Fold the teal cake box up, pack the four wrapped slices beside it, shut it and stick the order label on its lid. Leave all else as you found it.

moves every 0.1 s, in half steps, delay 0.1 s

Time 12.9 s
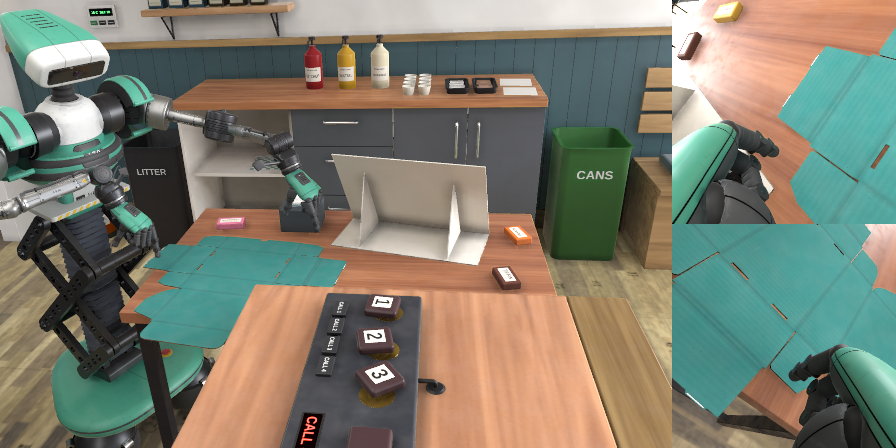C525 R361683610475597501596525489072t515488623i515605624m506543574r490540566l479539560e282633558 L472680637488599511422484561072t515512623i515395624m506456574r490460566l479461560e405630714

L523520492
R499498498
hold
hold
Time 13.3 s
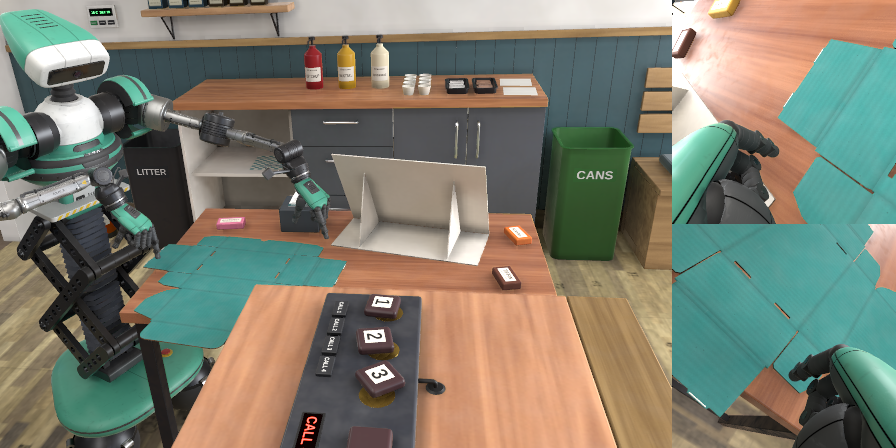C525 R361683610475597501596525489072t515488623i515605624m506543574r490540566l479539560e282634558 L476684635489599511423484561072t515512623i515395624m506456574r490460566l479461560e404630706

hold
R500500500
L500500500
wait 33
R497518503 L496520495
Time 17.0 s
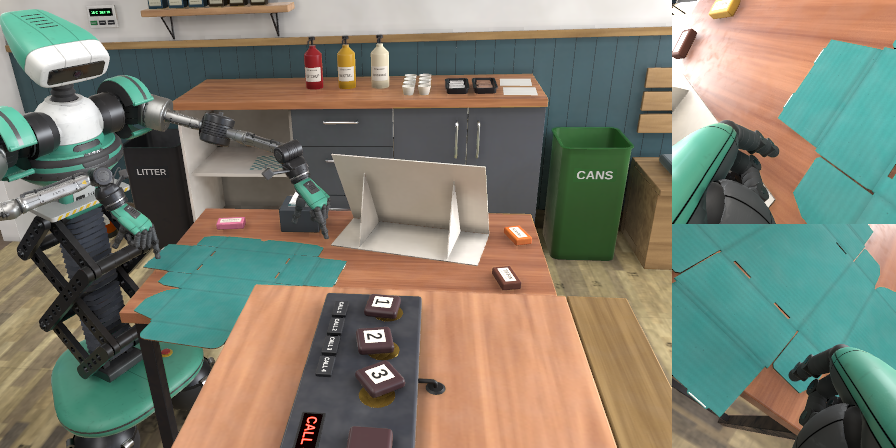C525 R361683610475597501596525489072t515488623i515605624m506543574r490540566l479539560e282634558 L476684635489599511422485561072t515512623i515395624m506456574r490460566l479461560e404630706

R496538506 L491538491
R494544507 L491544491
R496538506 L492538493
R498530505 L493530494
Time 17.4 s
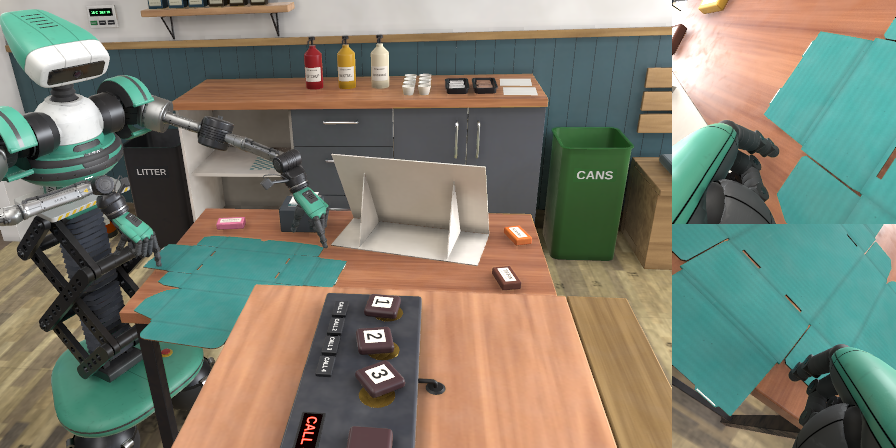C525 R360690611475597501596525489072t515488623i515605624m506543574r490540566l479539560e281636559 L475692634489599511422485561072t515512623i515395624m506456574r490460566l479461560e403633704

R502522504 L494522496
L497510499
R500502500
hold
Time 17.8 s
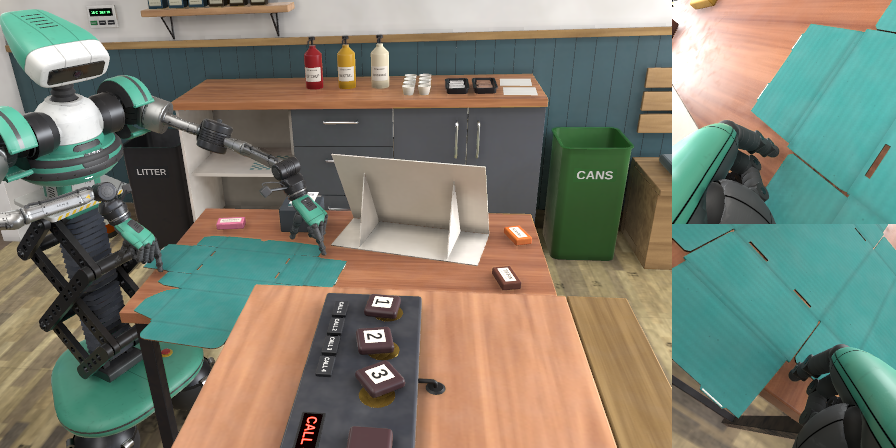C525 R360694611475597501596525489072t515488623i515605624m506543574r490540566l479539560e281638560 L474696633489599511423485561072t515512623i515395624m506456574r490460566l479461560e402635703

hold
R500500500
R503504501 L498502501
R504506500 L496506500
R504504500 L494506501
R503502503 L493504499
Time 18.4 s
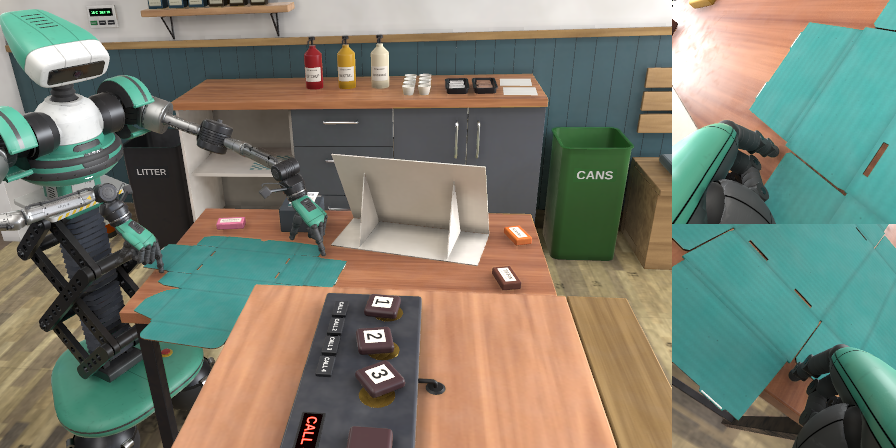C525 R361695611475597501596525489072t515488623i515605624m506543574r490540566l479539560e282638560 L473696633489599511422485561072t515512623i515394624m506456574r490460566l479461560e402635704

R504502505 L493502499
R505502502 L493502499
hold
R502502499 L497500499
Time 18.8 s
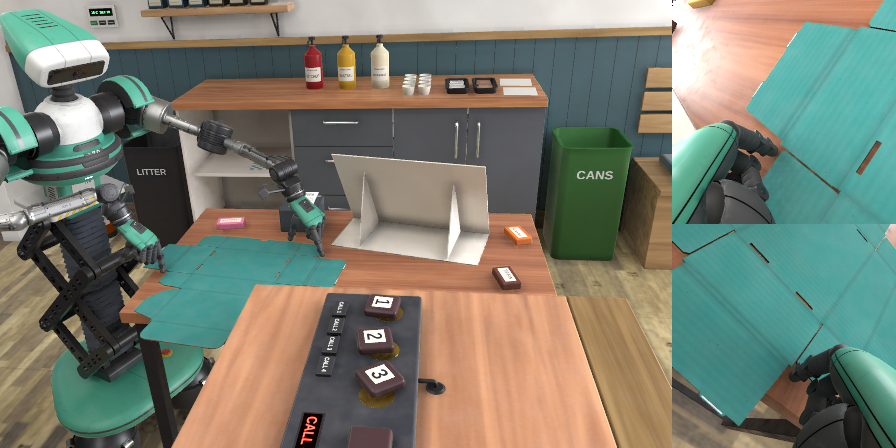C525 R362695612475597501596525489071t515488623i515604624m506543574r490540566l479539560e283639560 L472697633489599511422485561073t515512623i514393623m506456574r490460566l479461560e402636705

Li501502501
R500502500i501502499
Li502502501
R491502495i501503499 L489500505503500503500i502502501
R479502488 L474500514506502504500
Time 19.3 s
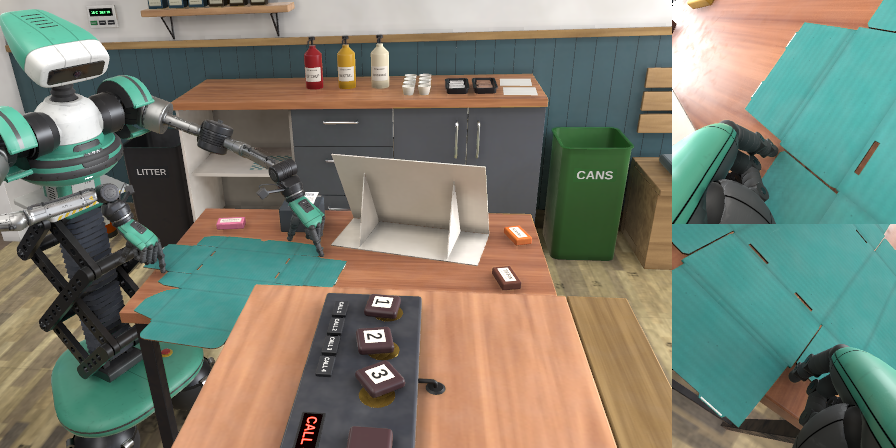C525 R362695612476597501596524489071t515488623i515604624m506543574r490540566l479539560e283639560 L472697633489599511422485561072t515512623i515394623m506456574r490460566l479461560e402636705

R467502480 L460498523507502506500i501503501
R461500476 L451498527507502506500
R457502474501500502500i500497501 L445498529507502506500i501505502
R456506472i499496501 L441498534508502507500
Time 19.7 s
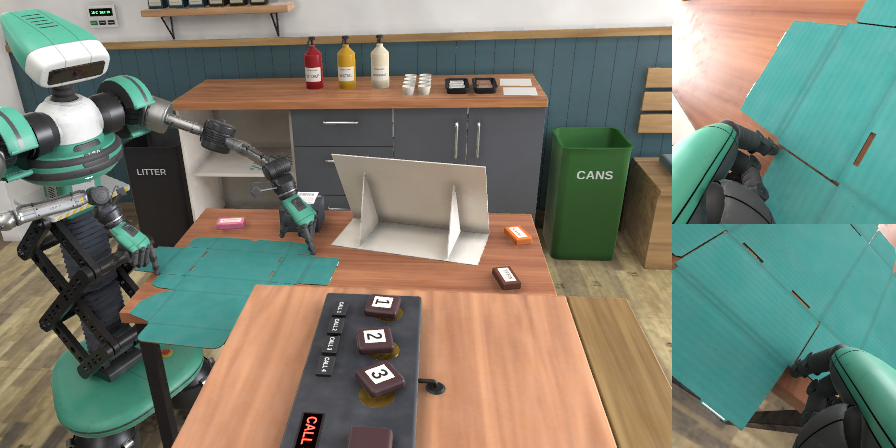C525 R356695608476597501596524489073t515488623i516609622m506543574r490540566l479539560e275636559 L464696637487598515423481561073t515512623i516393623m506456574r490460566l479461560e403638714

R455508468i499494502 L437496535510502507500
R455508464501500502500i499492502 L435496536510504507500e502498552
R456508461502500504500i499490503 L432498538510504507500i500504501
R462500460i500500501 L430498539508502507500
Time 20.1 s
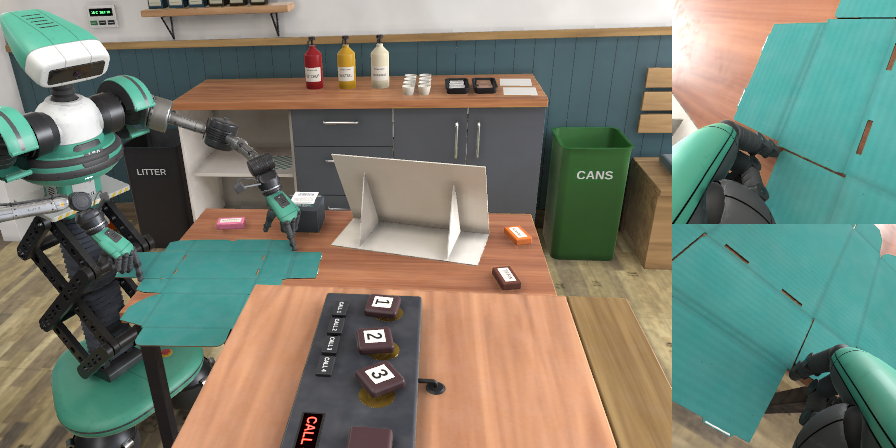C525 R347696601476597502596524489071t515488623i515604624m506543574r490540566l479539560e263631559 L451695644484597520425475561072t515512623i516395624m506456574r490460566l479461560e403639726

R468498460503500501500i500504499 L429498541508502507500
R474500457i500505499 L429498541508502507500i500502501
R479500455 L430498539508502507500
R483498453 L430498534508502507500i500502500
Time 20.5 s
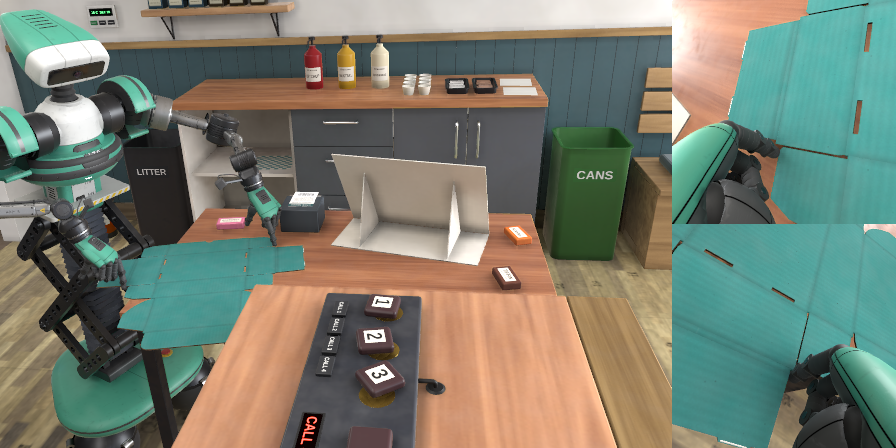C525 R340697593475597503596525490071t515488623i515604624m506543574r490540566l479539560e252624560 L436694652481595525427469561071t515512623i515395624m506456574r490460566l479461560e401639737

R490498454i500502499 L433498531507502506500i501502500
R495500456 L435498526507500506500
R499500459501500497500i501502499 L439500521i501498499e496492520
R500500462i501504499 L446500516504502505500i501496498
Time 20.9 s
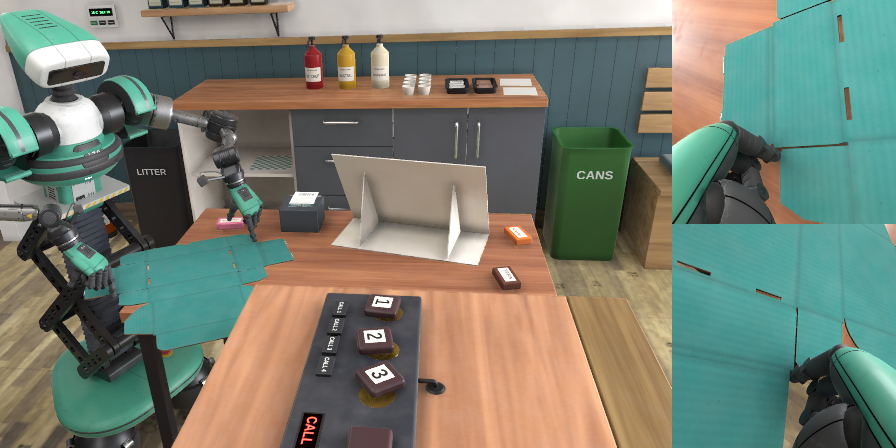C525 R338697583475597503596525490071t515488623i515603624m506543574r490540566l479539560e248619561 L421694659478593529428464560069t515512623i515400625m506456574r490460566l479461560e399639744

R501498473i501506498 L461500511i501494498
Li502493498
Ri501505498 Li502494498
R503500501i501505498 Li502494498
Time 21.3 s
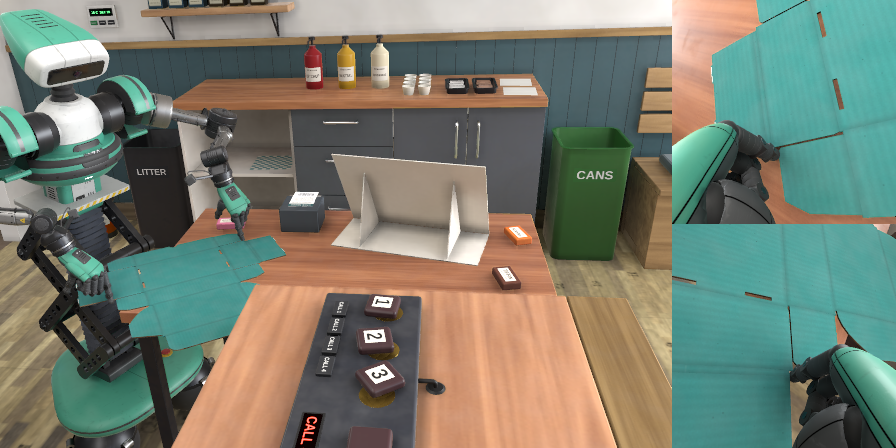C525 R338697577476597504597524490071t515488623i515605624m506543574r490540566l479539560e246618561 L413693662477592531429462560070t515512623i514397625m506456574r490460566l479461560e399638747

L501502497501500502500i503495498
R502500490 L487500501i503494498
R504500474 L468500506502502504500
R508498459 L449500508503502503500i503495498
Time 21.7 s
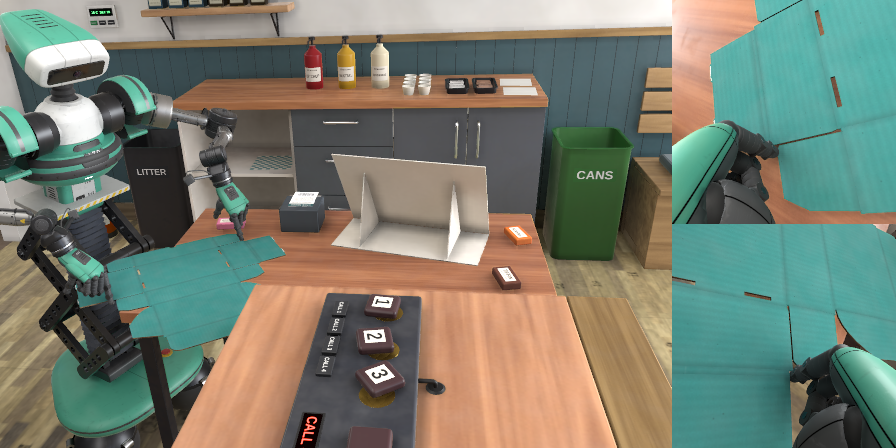C525 R338697575476597504596524490071t515488623i515605624m506543574r490540566l479539560e247618561 L411693662476592531429462559072t515512623i515394623m506456574r490460566l479461560e399638747

R512498450i501506498 L434500506503502503500
R517500446 L426500501504502505500i503498499
R522500443 L421500496i503498499
R527498444501500497500 L420500493504500505500
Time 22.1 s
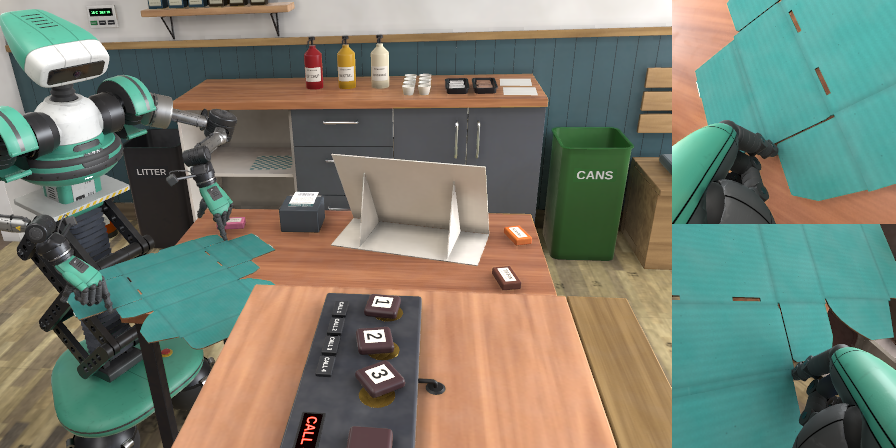C525 R341697564476597504596524489073t515488623i514608623m506543574r490540566l479539560e248619561 L397693663475591534430459558072t515512623i515394623m506456574r490460566l479461560e398639747

R532498446 L418500489i503497499
R536500453499500498500i502501500 L417500487503502505500
R539500460i503500500 L422502488
R541500470499500498500i503499501e537512490 L429502489502502504500e501518464
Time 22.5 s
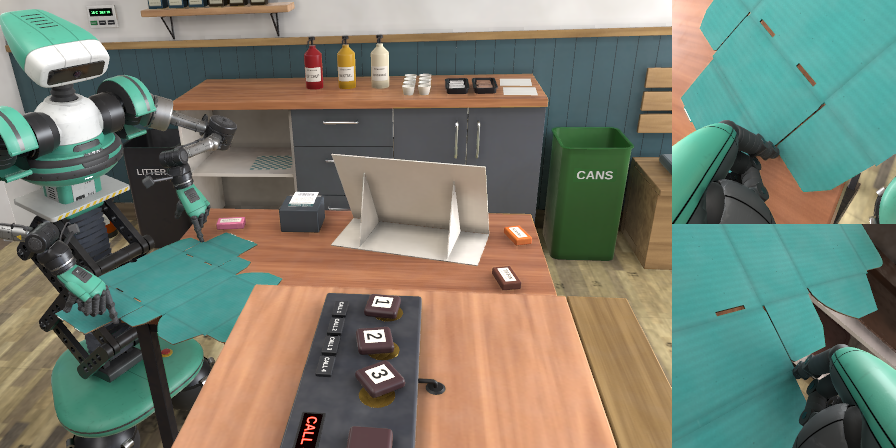C525 R348697553477597504597523489073t515488623i514609622m506543574r490540566l479539560e254622559 L380692661473590535430457557071t515512623i515396624m506456574r490460566l479461560e398643742

R542500481 L435500492502502504500i504495499
R541498488i503499501 L443500495502502504500
R540500497499498498500 L450502497502502504500
R538500502498498496500 L459504497i505496499
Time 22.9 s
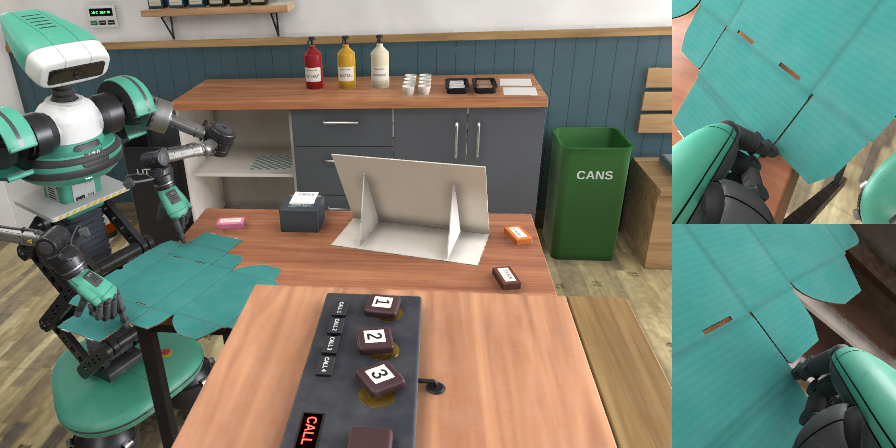C525 R357697549478597504597522488073t515488623i514607623m506543574r490540566l479539560e261625558 L368692660473589536430456557072t515512623i514394623m506456574r490460566l479461560e398647736

R536500506i503499501 L466508498500502504500
R525500506 L477510497i506498500
Ri504498501 L486508498
Li509501501
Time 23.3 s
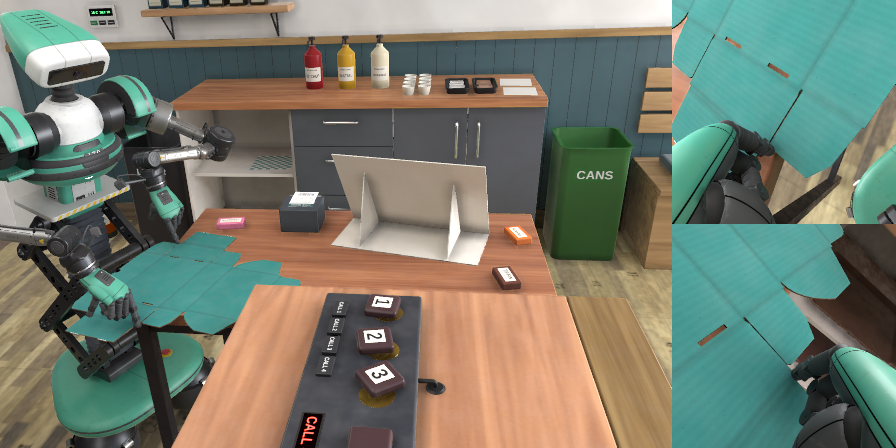C525 R363697549479598503597521488073t515488623i514607623m506543574r490540566l479539560e267628557 L363692660473590535430457556074t515512623i511391622m506456574r490460566l479461560e397650733

Ri505498501 Li510502502
Li511502502
Ri505498501 L495508498i511503502
hold
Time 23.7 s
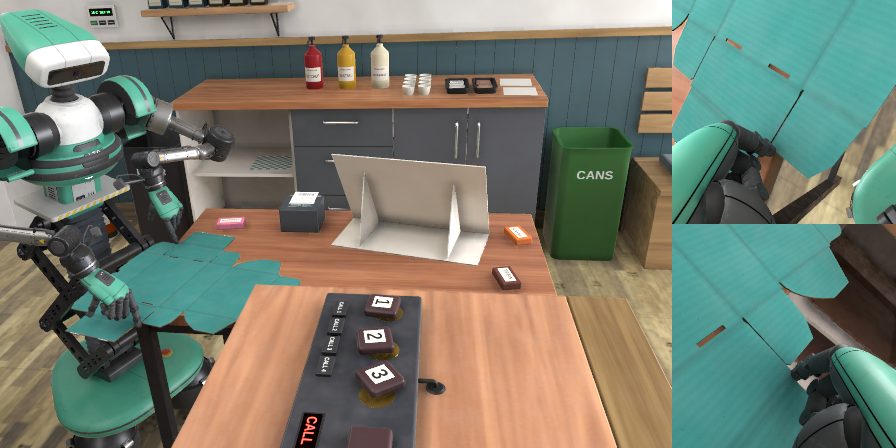C525 R363697549479598503597521488072t515488623i515606623m506543574r490540566l479539560e267628557 L362692660473590535430457556073t515512623i513393623m506456574r490460566l479461560e397650733

Li511502502
Ri505498501
Ri505497501 Li510502501
Li510501501
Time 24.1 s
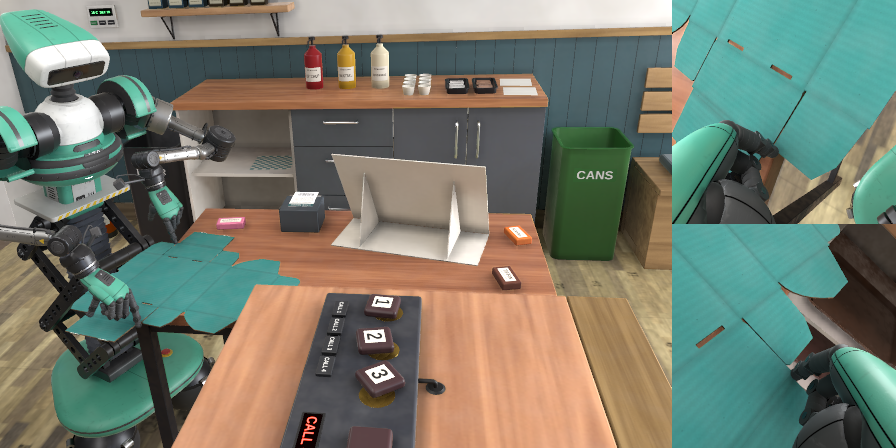C525 R363697549480598503597521487072t515488623i515606623m506543574r490540566l479539560e267628557 L362692660473590535430457556072t515512623i515395624m506456574r490460566l479461560e397650733

Ri504496502
Ri504495502
Ri504493502 Li509500500
Ri504492502 Li509501500
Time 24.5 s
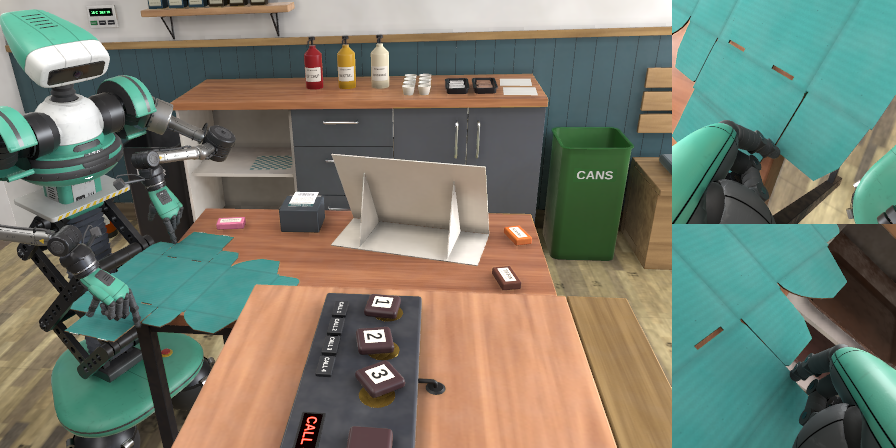C525 R363697549480598503597521487071t515488623i515604624m506543574r490540566l479539560e267628557 L362692660473590535430457557071t515512623i516397625m506456574r490460566l479461560e397650733

Ri504493502 Li507500500
Ri504494502 Li507501501
Ri504494502 Li507503502
Ri504494502
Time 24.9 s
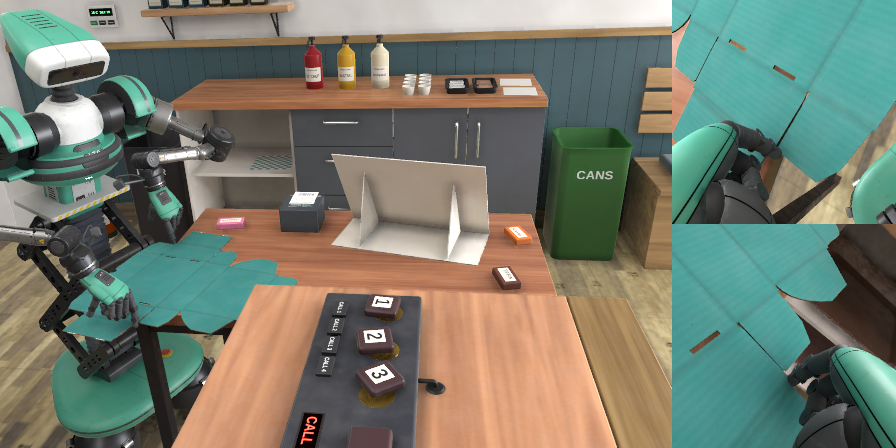C525 R363697549480598503597521487068t515488623i516598625m506543574r490540566l479539560e267628557 L362692660473590535430457557070t515512623i517398625m506456574r490460566l479461560e397650733

Ri503495502 Li506503501
Ri503496501
Li505501500
hold
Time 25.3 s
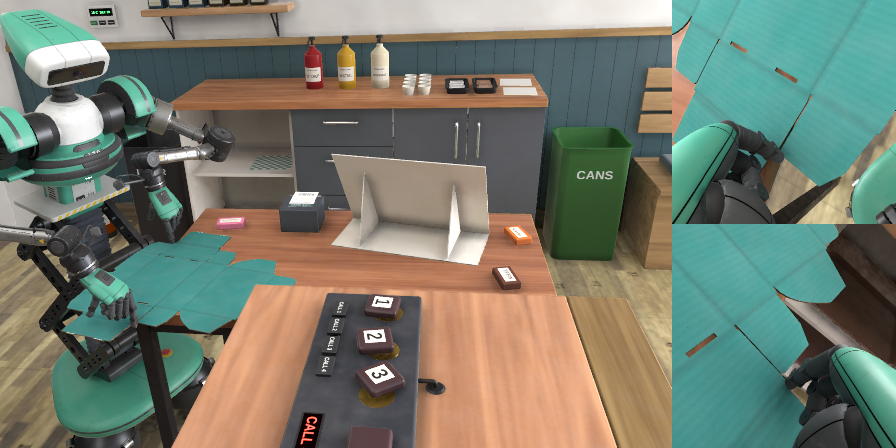C525 R363697549480598503597521488066t515488623i516594627m506543574r490540566l479539560e267628557 L362692660473589535430456557068t515512623i517403626m506456574r490460566l479461560e397650733

Ri502499500 Li504500500
Ri502500500 Li504501501
Li503502501
hold
Li503501500
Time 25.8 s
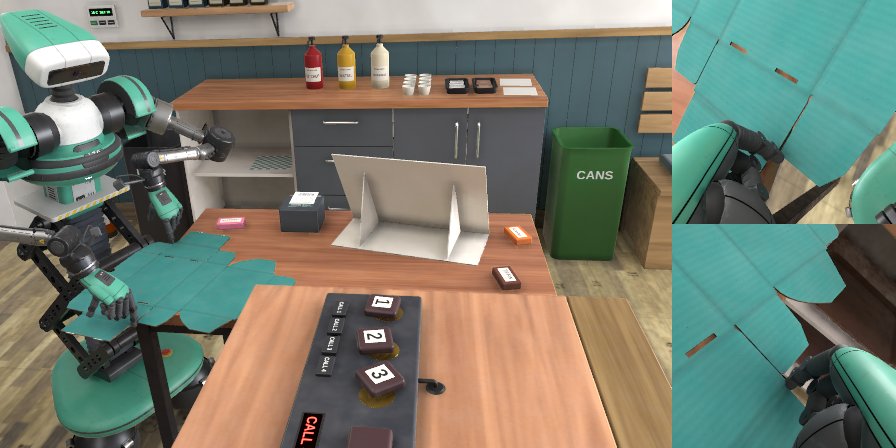C525 R363697549480598503597521488066t515488623i516595626m506543574r490540566l479539560e267628557 L362693660473589536430456557067t515512623i517404626m506456574r490460566l479461560e397650733

hold
R500502504500500500500 Li502499500
Ri501500500 Li502500501
Li502501501
Li502500500
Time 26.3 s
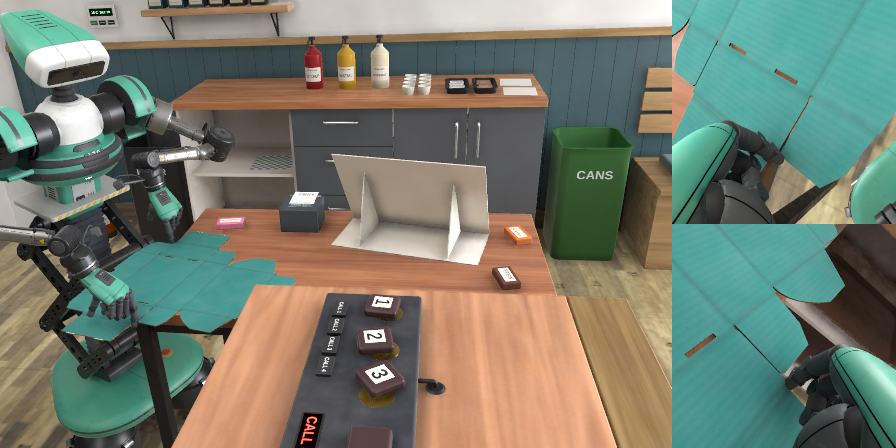C525 R364697549480598503597520487066t515488623i516595626m506543574r490540566l479539560e267628557 L362693660473589536431456557067t515512623i516404626m506456574r490460566l479461560e397650733

L500504500502500504500i502499500
Ri501499501 Li502497499
hold
Li501496499
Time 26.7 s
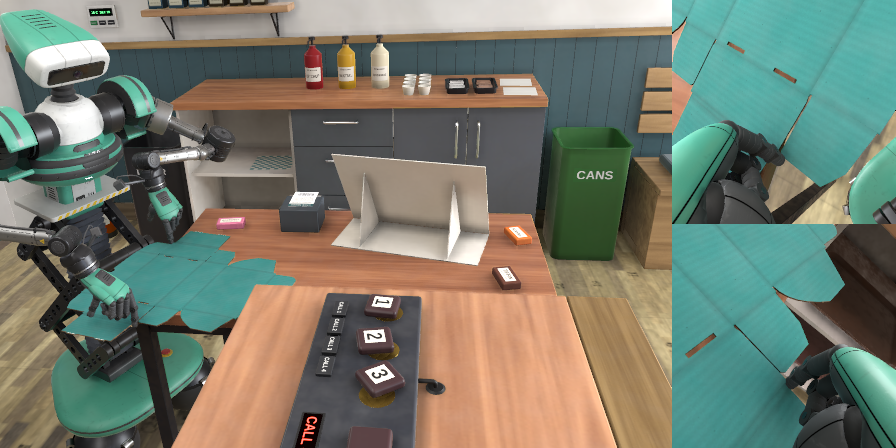C525 R364697549480598503597520488067t515488623i516596626m506543574r490540566l479539560e267628557 L361693660472589536431455557066t515512623i517405627m506456574r490460566l479461560e397650733

hold
Ri501499500
Ri501500500 Li500496499
Ri501501499
Ri501502499
R499500503
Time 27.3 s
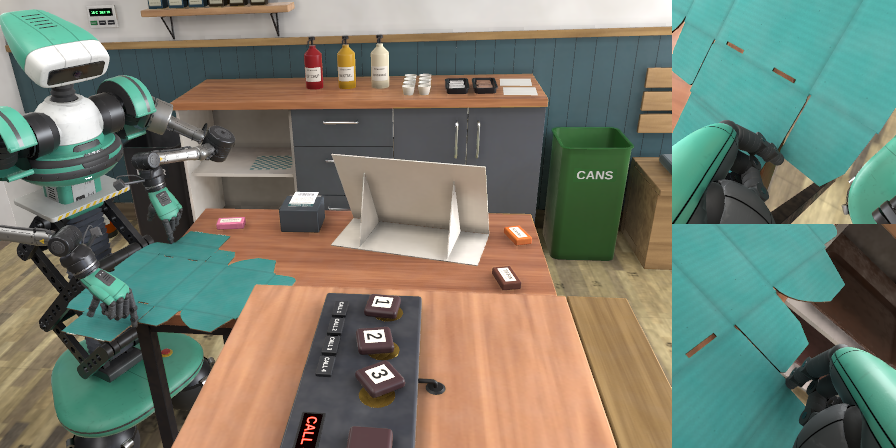C525 R364697549480598503597520488067t515488623i516596626m506543574r490540566l479539560e267628557 L361693660471589536431455557067t515512623i516405626m506456574r490460566l479461560e397650733

hold
hold
Ri501499501
Ri501498501
Ri501497501
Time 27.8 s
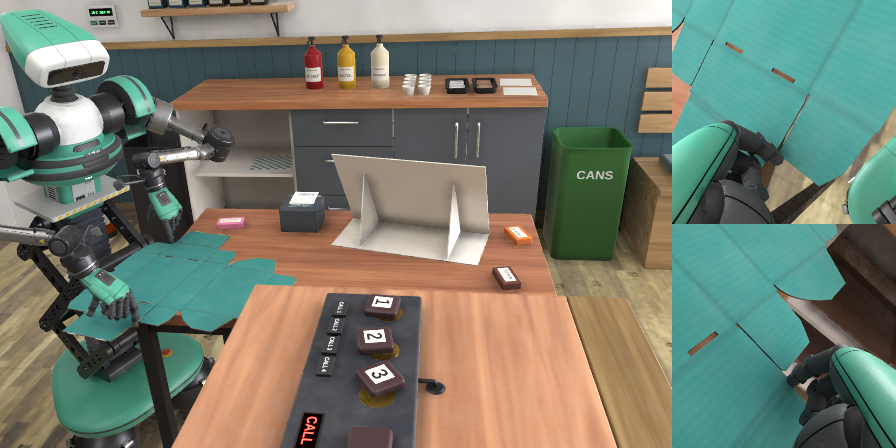C525 R363697549480598503597521488068t515488623i516598625m506543574r490540566l479539560e267628557 L361693660471589536431455557067t515512623i516404626m506456574r490460566l479461560e397650733

hold
Ri501497501 Li501497500
hold
hold
